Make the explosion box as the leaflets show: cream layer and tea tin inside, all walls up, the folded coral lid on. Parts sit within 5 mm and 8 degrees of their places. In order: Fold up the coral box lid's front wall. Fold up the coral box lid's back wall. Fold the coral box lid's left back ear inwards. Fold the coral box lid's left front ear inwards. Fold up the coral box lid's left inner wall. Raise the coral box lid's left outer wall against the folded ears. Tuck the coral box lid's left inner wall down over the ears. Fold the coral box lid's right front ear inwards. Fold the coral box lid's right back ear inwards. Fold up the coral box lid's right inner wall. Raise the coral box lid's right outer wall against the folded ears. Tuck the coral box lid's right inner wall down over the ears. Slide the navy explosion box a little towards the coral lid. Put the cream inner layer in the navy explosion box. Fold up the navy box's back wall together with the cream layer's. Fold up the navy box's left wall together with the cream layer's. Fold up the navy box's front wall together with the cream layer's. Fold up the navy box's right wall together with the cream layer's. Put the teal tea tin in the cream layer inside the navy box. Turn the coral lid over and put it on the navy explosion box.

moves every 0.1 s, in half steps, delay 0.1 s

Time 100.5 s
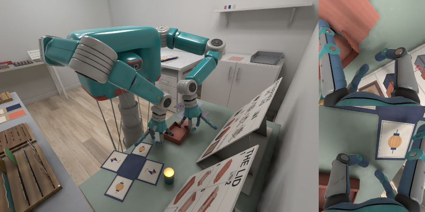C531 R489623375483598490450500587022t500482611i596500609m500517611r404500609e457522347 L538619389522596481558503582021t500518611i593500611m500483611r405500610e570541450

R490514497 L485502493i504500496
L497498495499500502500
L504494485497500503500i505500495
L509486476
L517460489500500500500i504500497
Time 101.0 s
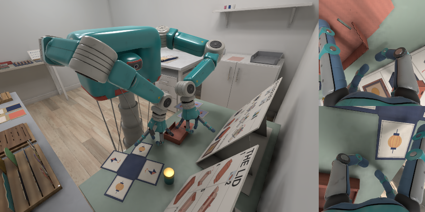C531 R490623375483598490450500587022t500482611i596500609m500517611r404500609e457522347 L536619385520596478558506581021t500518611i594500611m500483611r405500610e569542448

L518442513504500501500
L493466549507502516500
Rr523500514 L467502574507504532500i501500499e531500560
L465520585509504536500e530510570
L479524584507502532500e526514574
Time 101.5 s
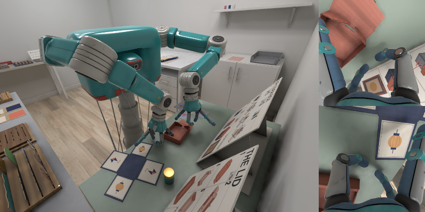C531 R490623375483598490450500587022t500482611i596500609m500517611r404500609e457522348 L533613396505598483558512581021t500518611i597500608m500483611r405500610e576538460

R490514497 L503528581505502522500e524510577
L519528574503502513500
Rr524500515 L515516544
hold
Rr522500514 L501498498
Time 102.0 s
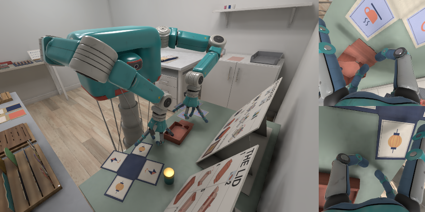C531 R490623375482598490450500587022t500482611i596500609m500517611r405500609e457522348 L534619413490598486557518580021t500518611i597500608m500483611r405500610e580539475

Rr524500515
Rr524500515
hold
L501500498
L501500498
hold
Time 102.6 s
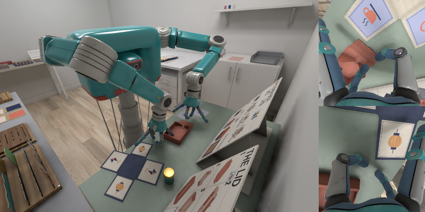C531 R490623375482598490450500587022t500482611i596500609m500517611r404500609e457522348 L534620413490598486557517580021t500518611i597500608m500483611r405500610e580539475

hold
Rt500495500m500505500 L497522497
R491514498t500487500m500514500 L495544496
Rt500484505m500521509 L495540496
Rt500477512m500524512r524500515 L498524496
R490514497t500474511m500524509 L492510488
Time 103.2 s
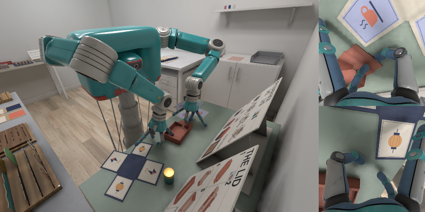C531 R490623375482598490450500587050t500469614i596500609m500532616r405500609e457522348 L534627412490598486557517580021t500517611i597500608m500483611r405500610e578545473

Rt500474506m500527504r523500515 L487504481t500501501
Rt500481501m500520501 L490496487497500503500
Rt500488500r522500514 L495492491493500505500t500500502
L497490495489500507500
Rt500498500r521500514 L497490495488500508500
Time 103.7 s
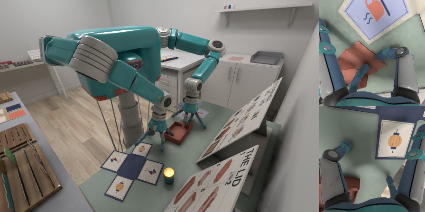C531 R490623375482598490450500587112t500437623i596500609m500562623r405500609e457522348 L532626410489598484556520580025t500521612i597500608m500483611r405500610e578545473

L497490495489500509500t500496499
L495488493491500508500t500495498
L494488492495500503500t500493497
Rr522500514 L495488491500502500500t500492496
L492486488503502497500t500491495
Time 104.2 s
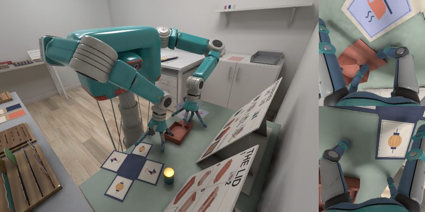C531 R490623375482598490451500587113t500436623i596500609m500563623r405500610e457522347 L532624409484596478555527579026t500522614i597500608m500483611r405500610e579544476

Rr519500512 L490486487507500495500
Rr520500512 L489488488505500497500t500492495
L492490488t500497498
Rr517500511 L495492491499500502500t500502501
Rr516500511 L495492491495500503500t500504502
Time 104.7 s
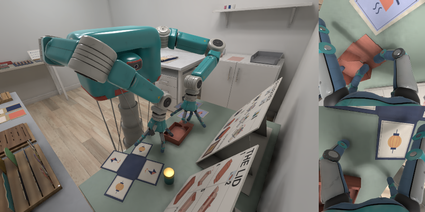C531 R490623375483598490451500587113t500436623i596500609m500563623r407500611e457522347 L530622407486597481556523579018t500514609i597500608m500483611r405500610e578544471

Rr516500510 L493494489488500508500
L493496489483500511500t500502501
Rr514500510 L493494489480500515500
Rr515500510 L492494488479500516500
Rr514500509 L490496487481500513500
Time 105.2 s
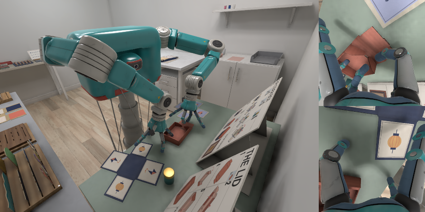C531 R489623375483598490451500587113t500436623i596500609m500563623r406500610e457522347 L527621403477592468553539575021t500518611i597500608m500483611r405500610e579546477

Rr515500510 L490500487484500510500
Rr514500509 L489506485493500505500
L490510487503500500500
L495506491505500497500
L501500498501500498500t500503500m500497500
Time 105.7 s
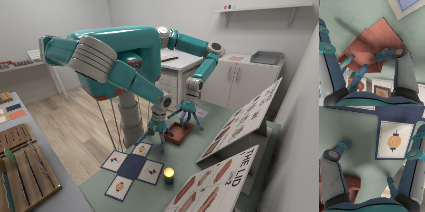C531 R489623375482598490451500587113t500436623i596500609m500563623r406500610e457522347 L525622399472588462551547572021t500518611i597500608m500483611r405500610e578549476

Rr515500510 L508494512496500502500
L515490520t500504500m500496500
L513492519503500500500t500504500m500495500
L511498515511500493500
L508504509513500490500t500505500m500495500
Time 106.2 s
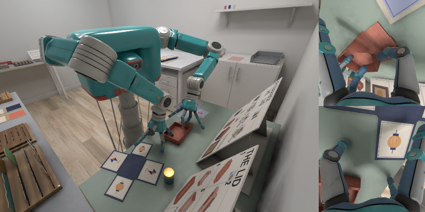C531 R489623375482598490451500587113t500436623i596500609m500563623r406500610e457522347 L527621403473589462551546572031t500522611i597500608m500478611r405500610e579547479

L505508507516500490500t500503500
L503508505516500490500t500506500m500494500
Rr514500511 L502506501513500490500e496492468
L501502498508500494500
Rr513500510
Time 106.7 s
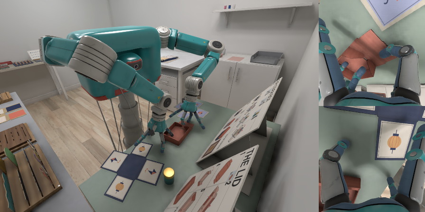C531 R489623375482598490451500587113t500436623i596500609m500563623r405500610e457522347 L528623404482595474555531577044t500529611i597500608m500471611r405500610e578545472

Rr512500509
hold
L503500505501500498500t500497500m500504500r499500499
Rr510500508 L521510525513502490500t500489500m500512500
L535520542521502484500t500490500
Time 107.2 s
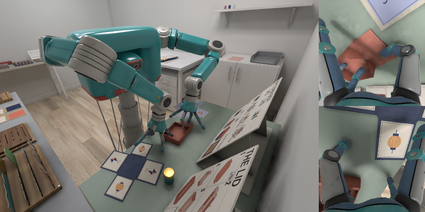C531 R489623375483598490451500587113t500436623i596500609m500563623r406500611e457522347 L529624406483596477556529578043t500528611i597500608m500472611r405500610e578545472

Rr509500507 L525522529515502489500t500495500m500505500
L506518508t500497500m500504500
Rr509500507 L492510491503500500500
Rr509500507 L486508483t500498501
Rr509500507 L489500485496500505500t500501501i499500501m500503499
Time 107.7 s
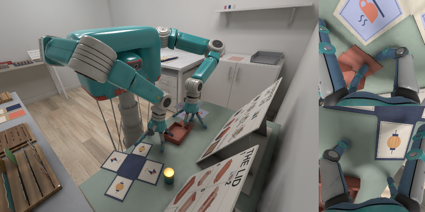C531 R489623375482598489451501587113t500436623i596500609m500563623r405500609e457522347 L533627410490599487558516580024t500519610i597500608m500481611r405500610e577545470

Rr509500507 L495494493492500506500t500499500i497500503m500506497r501500500
Rr509500507 L497492495488500508500t500495498i495500504m500509495r504500503
Rr509500506 L497490495488500508500i495500505r506500505
L497488495488500508500t500497500i502500498m500496502r498500498
Rr510500507 L494488492489500507500t500497500r495500496
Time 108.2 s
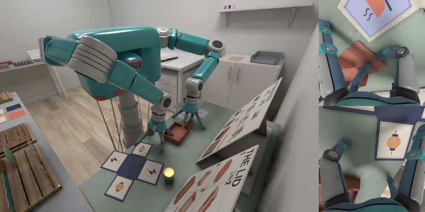C531 R489623375482598489451500587113t500436623i596500609m500563623r404500609e457522347 L532626409486597480557524578017t500520611i593500612m500490607r412500615e578545474

Rr511500508 L493488489t500496500
Rr510500507 L493488489500500500500
Rr511500508 L492488488504500498500t500493497r497500497
L490486487505502497500t500492496i503500497r497500497
L487488484503502497500t500490495r497500497
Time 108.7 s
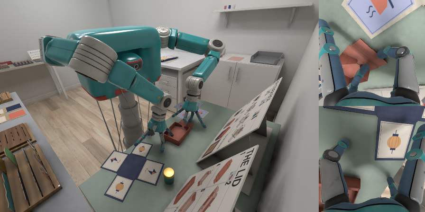C531 R489623375482598489451500587113t500436623i596500609m500563623r405500608e457522347 L531624408486597480557524579027t500523614i594500611m500483611r407500611e578544473

L487490481500500500500t500489495
Rr510500508 L484490479497500503500t500488494
L482490477492500506500t500487493
L481494476484502513500t500486493
L483500480480502515500
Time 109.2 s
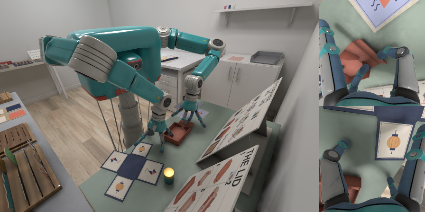C531 R489623375482598489451501587113t500436623i596500609m500563623r406500609e457522347 L530621405485597479557525578019t500515608i594500611m500483611r407500611e578544472

Rr510500508 L486500486479500516500
L489496488477500518500t500501503
L489498485480500515500t500503504
Rr509500507 L490502484484500510500t500505504
Rr508500506 L490506484493500505500t500506504
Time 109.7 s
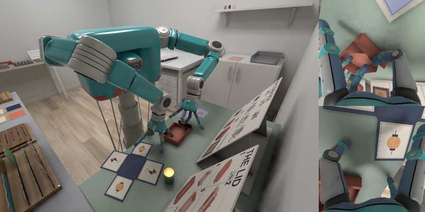C531 R489623375482598490451501587113t500436623i596500609m500563623r406500610e457522347 L526621401472588462552547571013t500510607i594500611m500483611r407500611e578548478

Rr507500506 L490510487501500498500t500507504
L494508492t500507504
Rr506500505 L501502498t500509503m500497500
L509494511497500503500t500508502
Rr505500504 L515488520496500505500t500508501m500496500
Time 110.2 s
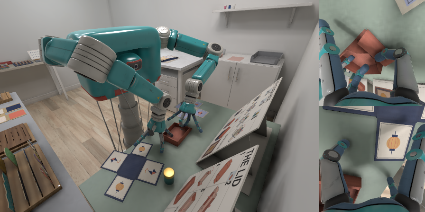C531 R489623374482598490451500587113t500436623i596500609m500563623r405500610e457522347 L524622399472588462552547571024t500520612i594500611m500482611r407500611e578549477

Rr505500504 L515492520503500500500t500508501m500495500
Rr505500504 L511498515511500493500t500505500
L508504509515500489500t500502499m500495500
L506508505515500489500
Rr504500504 L505508504515498489500t500502499m500494500
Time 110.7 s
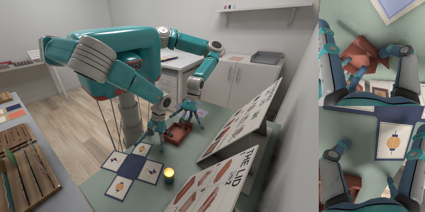C531 R489623374482598490451500587113t500436623i596500609m500563623r406500610e457522347 L527622403476592468554540574038t500528612i594500611m500476611r407500611e578547476

Rr504500503 L502506501513498490500
L501504498508500494500
Rr504500503
hold
hold
